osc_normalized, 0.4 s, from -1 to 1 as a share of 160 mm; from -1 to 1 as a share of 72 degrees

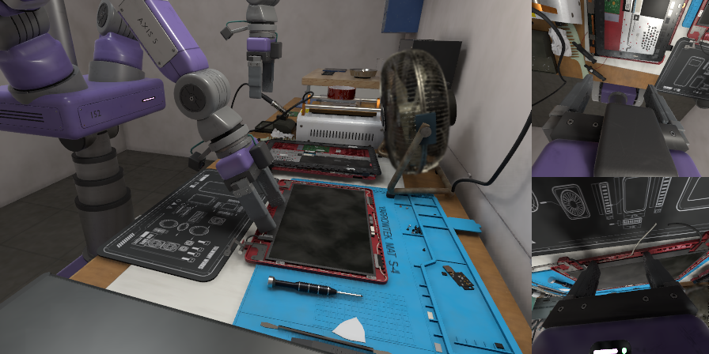R 631 -266 22, 50 3 -87, -6 100 0, 77. L 510 65 172, 0 0 -100, 0 -100 0, 94. Camera 754 -728 298, -25 88 -41, 96 28 2

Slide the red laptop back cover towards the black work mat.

[-0.078, 0.007, 0.009, -0.001, -0.003, -0.007, -0.64, 0.000, 0.000, 0.000, 0.000, 0.000, 0.000, -1.00]
